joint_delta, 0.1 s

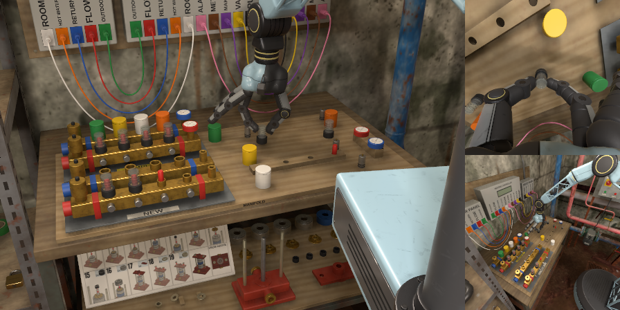R joints -9 60 10 75 -9 43 -52, 846 225 71, 2 5 -100, 30 95 5, 16, tips 0 -23 175, 30 126 155, 0 16 177, -30 126 155. Torso joints 589. Camera -328 396 630, 88 -7 -48, -9 -100 -2

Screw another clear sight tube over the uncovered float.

R499469524523482523396485t500521492i500500500m500468484r500500500 T502
